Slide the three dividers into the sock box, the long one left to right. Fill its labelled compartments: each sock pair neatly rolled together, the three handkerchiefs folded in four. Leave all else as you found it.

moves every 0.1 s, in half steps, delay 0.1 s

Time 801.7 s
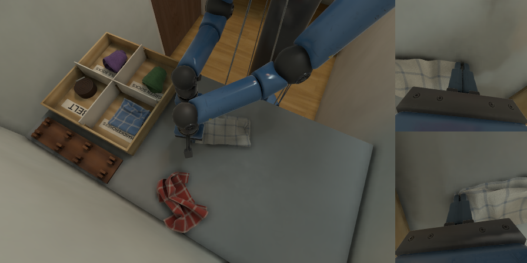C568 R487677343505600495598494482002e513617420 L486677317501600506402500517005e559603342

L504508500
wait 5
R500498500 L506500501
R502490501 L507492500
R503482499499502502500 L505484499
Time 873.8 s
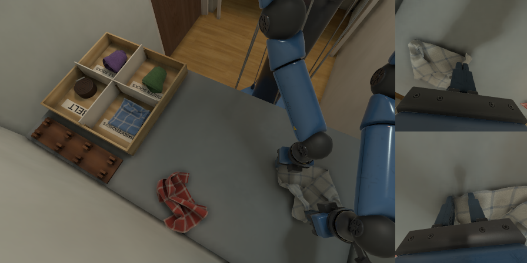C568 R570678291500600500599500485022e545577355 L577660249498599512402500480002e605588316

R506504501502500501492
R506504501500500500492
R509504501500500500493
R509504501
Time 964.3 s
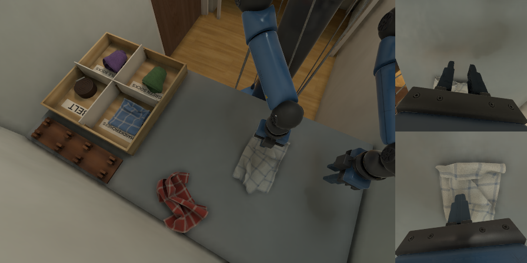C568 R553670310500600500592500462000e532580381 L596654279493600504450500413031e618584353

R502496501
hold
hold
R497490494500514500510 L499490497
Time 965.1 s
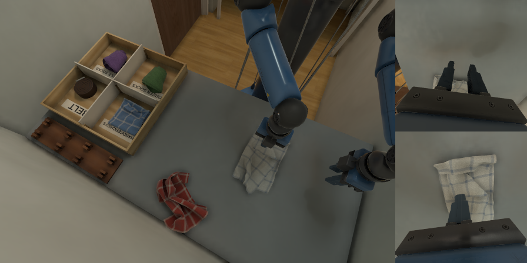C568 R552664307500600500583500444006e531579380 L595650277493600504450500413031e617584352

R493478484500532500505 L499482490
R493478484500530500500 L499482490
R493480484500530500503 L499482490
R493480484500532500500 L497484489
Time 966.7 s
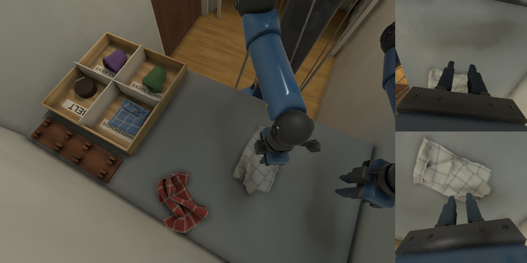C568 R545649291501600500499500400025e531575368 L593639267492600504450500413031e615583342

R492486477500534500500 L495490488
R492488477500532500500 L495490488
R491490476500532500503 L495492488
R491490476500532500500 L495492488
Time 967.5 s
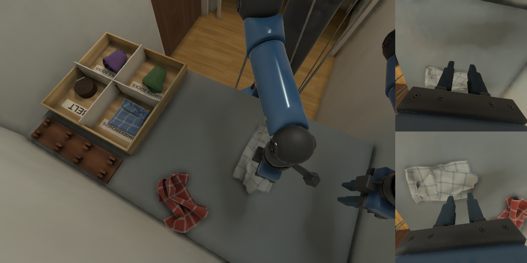C568 R541645280501600500451501413028e530569357 L591635262493600505450500413031e614582337

R492492474499532502503 L496494486
R490492473499532502500 L496494486
R492494474500530500500 L497496489
R496496484500520500500 L497498494
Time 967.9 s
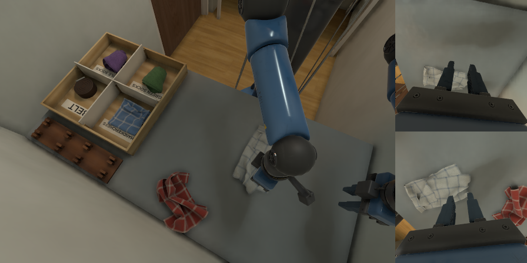C568 R539643274500600500431500427031e530565351 L590634259493600505450500413031e613581334

hold
hold
hold
hold
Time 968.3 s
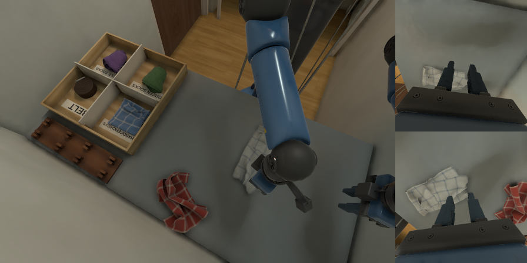C568 R539643273500600500429500429031e530564350 L590634259493600505450500413031e613581333

hold
hold
R500504500 L500504500
R500514500e500516500 L500514500e500516500
R500528500e500534500 L499530502e500534500
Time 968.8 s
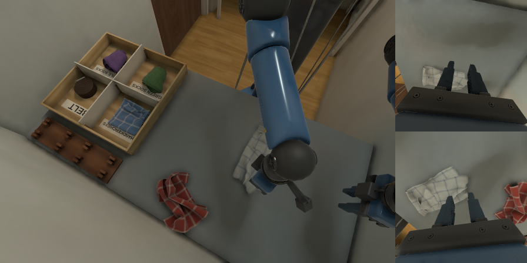C568 R539644273500600500429500429031e530565350 L590635258492600504450500413031e613583333

R500542500e500542500 L499544502e500542500
R498552499e500538496 L500552500e500542500
R500550500e500538496 L501550498e500542500
R500542500e500540500 L500540500e500540500
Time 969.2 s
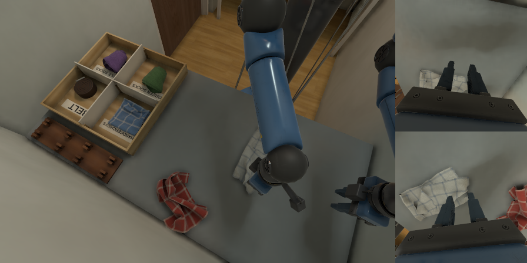C568 R539654273500600500429500429031e530574350 L590646259493600505450500413031e613592334

R500536500e500540500 L500536500e500540500
R500538500e500540500 L502538501e500540500
R500538500e500542500 L502538501e500540500
R500532500e498544503 L500534500e500540500
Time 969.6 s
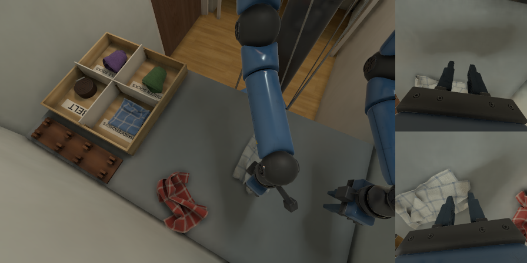C568 R539663273500600500429500429031e530583350 L590654259492600505450500413031e613601334

R500522500e499540506 L500522500e500534500
hold
hold
hold
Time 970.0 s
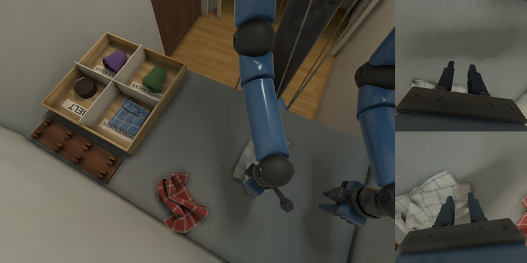C568 R539667273500600500429500429031e530588350 L590658258492600505450500413031e613605333

hold
hold
R502514497500502500500
R504526493500506500500
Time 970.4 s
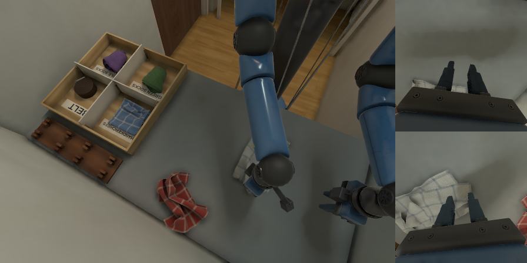C568 R539667273500600500429500429031e530587349 L590658259492600504450500413031e613605333

R504528493500506500500
R501524494500506500500
R499520497
R500516500
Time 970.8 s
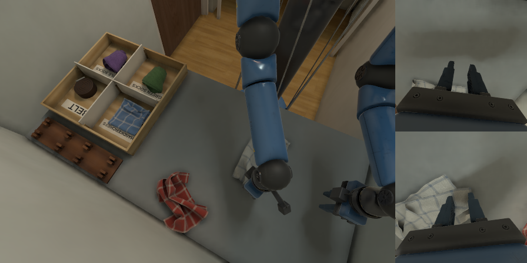C568 R539673272500600500426500433031e531583344 L590658259492600505450500413031e613605333

R500514500
R500512500
hold
hold
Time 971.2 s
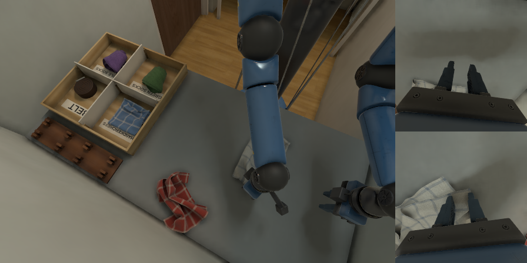C568 R539676272500600500426500433031e531581342 L590658259492600505450500413031e613605334

hold
R501500503
hold
hold
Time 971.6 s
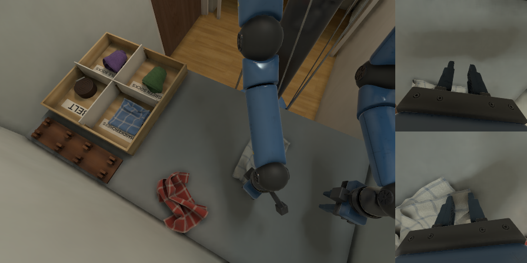C568 R539676272500600500426500433031e531581343 L590658259492600505450500413031e613605333

R500502500
R500506500
R500506500
R500504500
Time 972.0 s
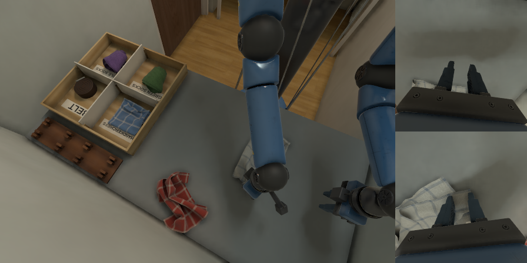C568 R539677272500600500426500433031e531580342 L590658259492600505450500413031e613605333

hold
R499502502
hold
R501504503500500500494
R502504504
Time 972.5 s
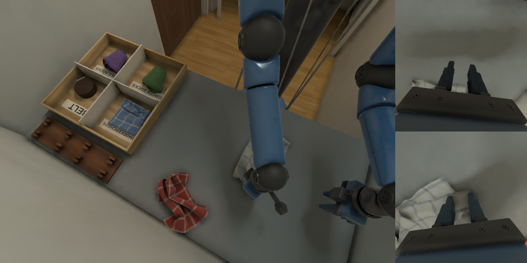C568 R539677272500600500426500433031e531580341 L590658259492600504450500413031e613605333

R504504505500500500490
R505504507
R505504507502500501492
R505506507
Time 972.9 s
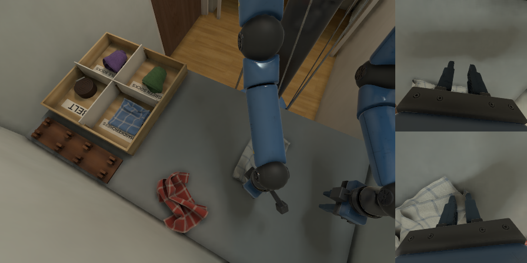C568 R540677273500600500426500433014e532581342 L590658259492600504450500413031e613605333

R505506507500500500493
R507504508500500500493
R507504508
hold
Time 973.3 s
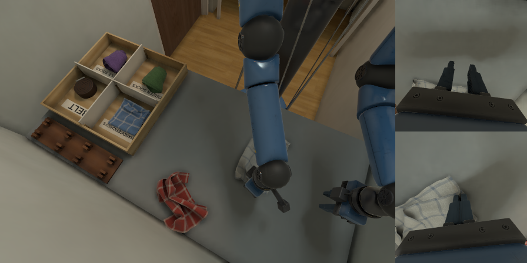C568 R542677274500600500426500433004e532582344 L590658259492600505450500413031e613605333

R501506505
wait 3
R500502504
R501498505
R500492504
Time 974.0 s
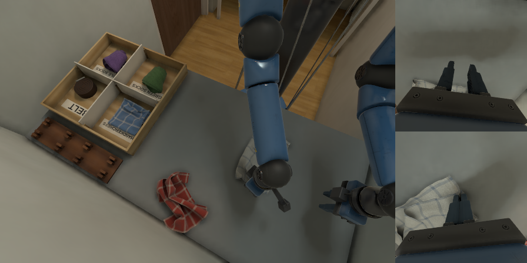C568 R542677274500600500426500433004e532583345 L590658259492600505450500413031e613605333

R500488504500500500495
R498486503
R499484502500498500500
R498480503500488500500
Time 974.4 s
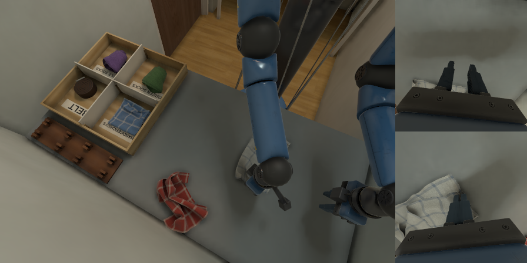C568 R541675275500600500426500433003e532586348 L590658259492600505450500413031e613605333

R496480507502480501500
R493478508502476501500
R491474508500474500500
R489472512500474500500
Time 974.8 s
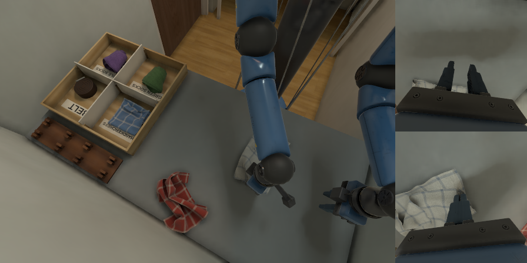C568 R540670276500600501437500422002e531589353 L590658259492600505450500413031e613605333

R486470513500474500500
R485468514500474500500
R487468515500476500500
R492480509500484500500
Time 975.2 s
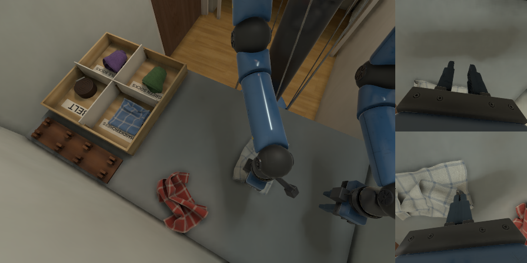C568 R537663279500600500454500411002e529593358 L590658259492600505450500413031e613605333

hold
hold
hold
R496494502500484500500 L497500501
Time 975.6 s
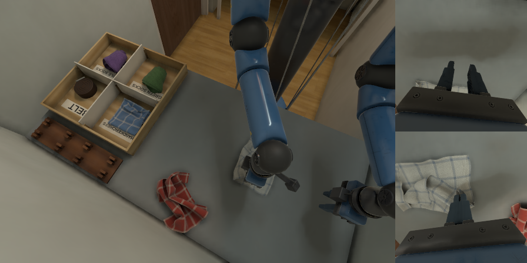C568 R537662280500600500458500409002e529594359 L590658259492600505450500413031e613605333

R491488508500470500500 L495500501
R487486511500466500500 L493498500
R487488511500464500500 L493498500
R488488509500464500500 L492500502
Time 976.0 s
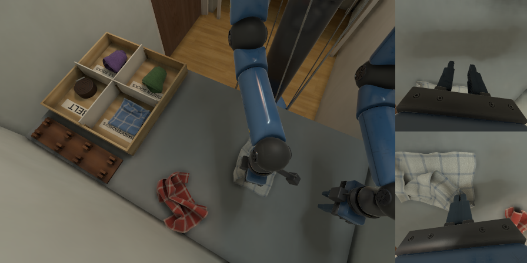C568 R535659281500600500479500402002e528595361 L589658259493600504450500413031e613605333

R490488510502464501500 L492500502498500499500
R490490510502464501500 L492500502
R490490510500466500500 L489500503
R490490510500466500500 L488500505
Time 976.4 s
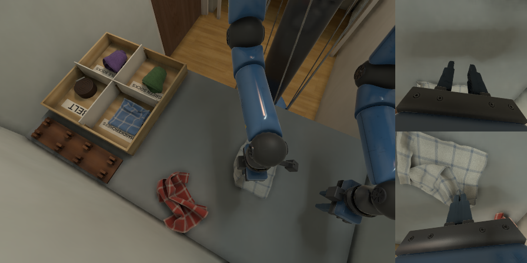C568 R532657283500600500506500400002e527596363 L587658259493600504450500413031e612605334

R491492508500464500500 L487498502
R489494507500464500500 L487498502
R488496509500466500500 L486500504
R490496510500466500500 L488500505501500498500
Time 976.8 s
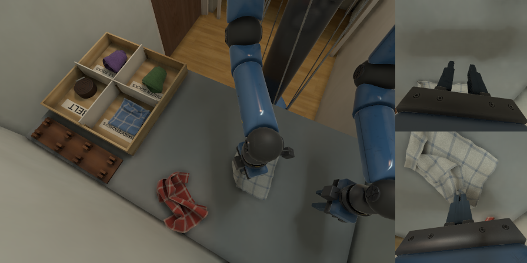C568 R530655285500600500533500405002e526598365 L584658260493600504450500413031e612605334

R491496508500464500500 L488500505
R489498507500462500500 L486500504498500499500
R488500509500462500500 L484502504
R490500510502462501500 L481502505
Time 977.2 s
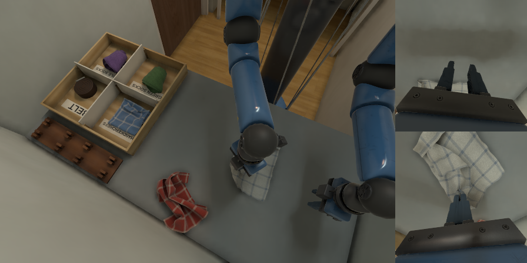C568 R527655287500600500558500418002e525598367 L581658260494600503450500413031e611605334

R490500510502462501500 L480504507
R491500508500462500500 L477504508498500499500
R491500508500462500500 L477506508
R489500507500460500500 L477506508501498498500
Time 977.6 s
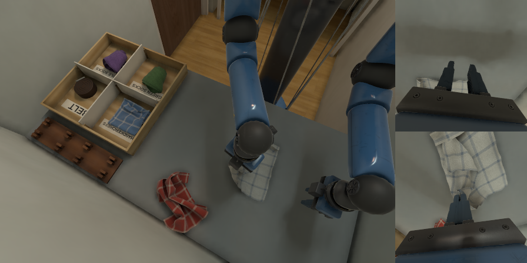C568 R525655289500600500579500438002e524599369 L576659262495600503451500413031e610605334

R488502509500460500500 L477506508
R491502508500462500500 L474508508498500499500
R491500508500462500500 L474508508498500499500
R489500507500462500500 L476508509
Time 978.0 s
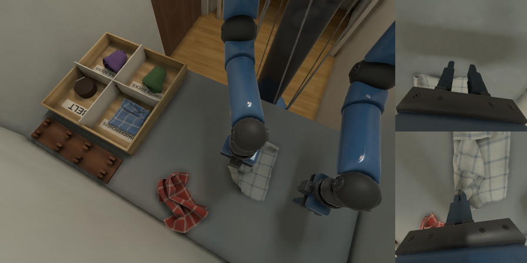C568 R523655291500600500594500465002e524600371 L571661264496600502451500413031e608605334

R489500507500462500500 L476508509
R492500507500460500500 L479508509498500499500
R492502507500460500500 L480506507
R490502506500462500500 L480506507500498500500
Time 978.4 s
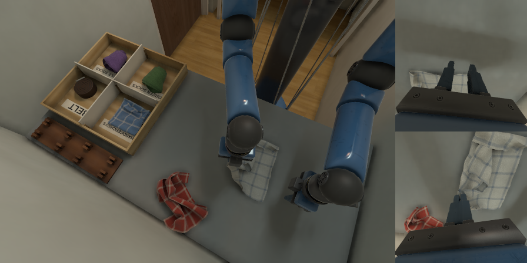C568 R521655292500600500600500494002e523601372 L566663265497600502451500413031e607605334

R490502506500462500500 L480508507501498498500
R490502506500462500500 L482508508
R491502504500462500500 L482506508498500499500
R493502505500462500500 L483506506
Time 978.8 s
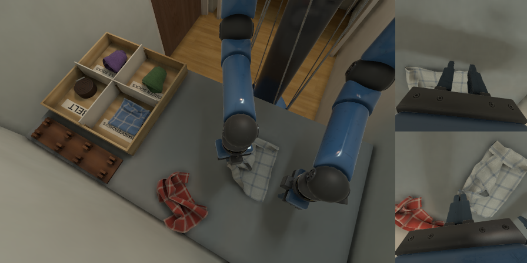C568 R518656293500600500597500523002e522601373 L562665267498600502452501412031e605604334

R493504505500460500500 L483508506
R491504504500460500500 L483508506
R491504504500462500500 L484508507499498497500
R491504504499462502500 L484508507
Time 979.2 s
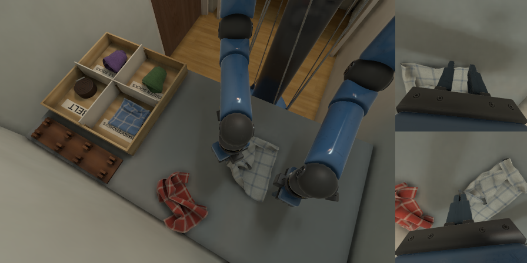C568 R516657294500600500586500551002e522601374 L558666268498600501452500412031e604604333

R491504504499462502500 L483508509
R491504504500462500500 L484508507
R492504502500462500500 L484508507
R492506502500460500500 L484508507498500499500
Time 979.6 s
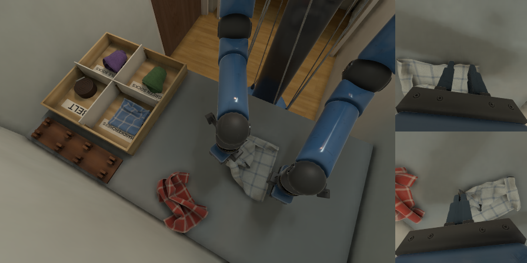C568 R514658295500600500567500574002e521602375 L554668270499600501453500412031e603604333

R492506502500464500500 L487508506
R495502501500478500500 L491504504
hold
L500500500
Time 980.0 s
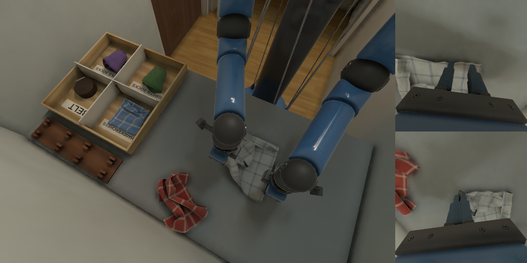C568 R513659295500600500550500587002e521602375 L552670271500600500453500412031e602604333

hold
L499500497500498500500
R500500500 L488506489500492500500
L478512478500488500500
L478514478500486500500
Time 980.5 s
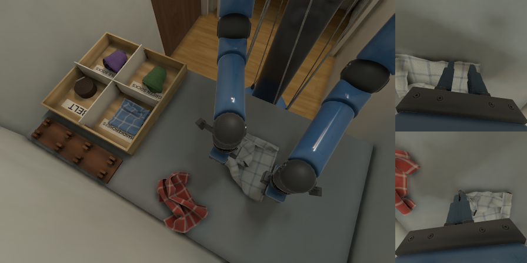C568 R513659295500600500550500587002e521602375 L550671269500600500456500410031e599603330

L484512484500488500500
L492514493500492500500
L498514499
L502512501
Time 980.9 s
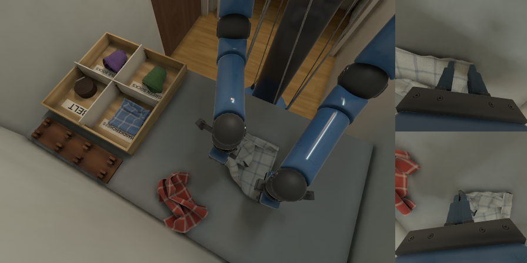C568 R513659295500600500550500587002e521602375 L547674266500600500463500407031e597601327

L500512500
L500508500
hold
hold
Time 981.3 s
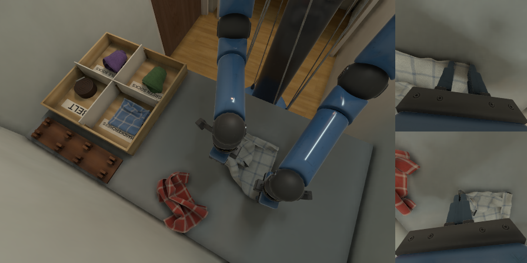C568 R513659295500600500550500587002e521602375 L547676266500600500463500407031e597601327

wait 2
L502502501
L500506500
L499506502
L499506502500502500500
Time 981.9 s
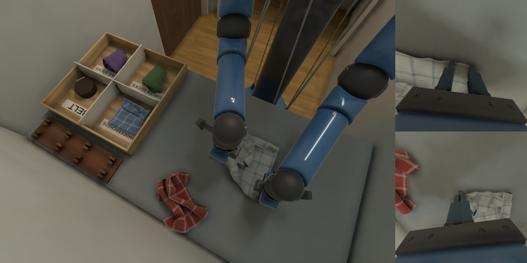C568 R513659295500600500550500587002e521602375 L547677266500600500463500407031e596601327

L502506501
L502508501
hold
L502506501500500500493
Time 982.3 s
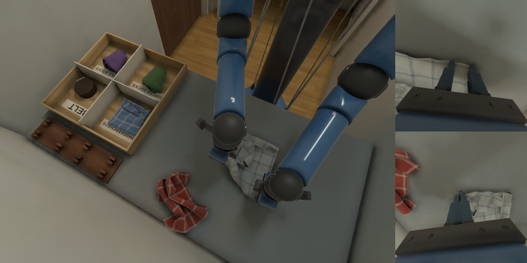C568 R513659295500600500550501587002e521602375 L547678266500600500463500407032e596601326

L502506504
L503506506501500498490
L505508507
L504506509500500500490
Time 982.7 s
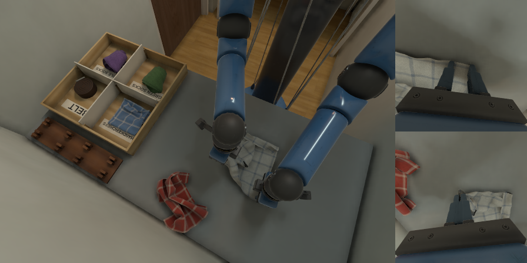C568 R513659295500600500550500587002e521602375 L547678267500600500463500407023e597601327

L506506510500500500490
L505508507500500500491
L506508510501500498494
L506508513
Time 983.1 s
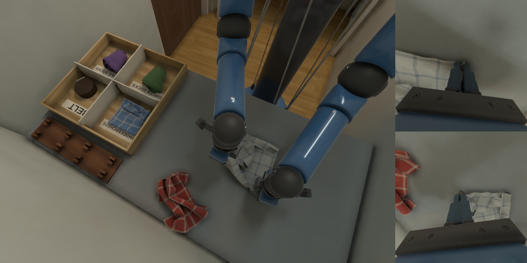C568 R513659295500600500550500587002e521602375 L548678268500600499463499407004e598602329

L504508509500500500495
L504508505
L504508505503500499500
hold
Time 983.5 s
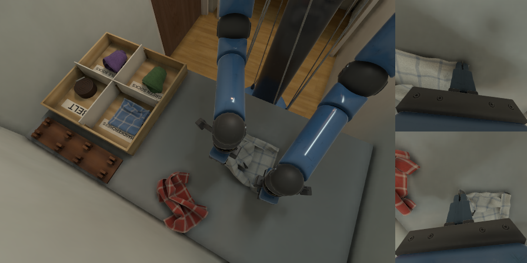C568 R513659295500600500550500587002e521602375 L548678269500600499463499407002e598602329

hold
hold
R500496500 L502504504
R500484500e500484500 L502492504e502486501
R500468500e500466500 L502474501e500466500
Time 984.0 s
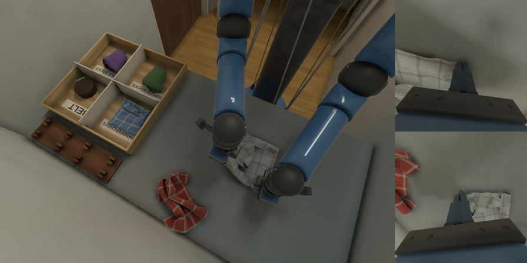C568 R513658295500600500550500587002e521601375 L548677269500600500463500407002e598601329

R500456500e500456500 L500456500e500456500
R502448501e500458500 L500446500e501458503
R502448501e500460500 L500448500e502460504
R500458500e500460500 L502458501e502460501
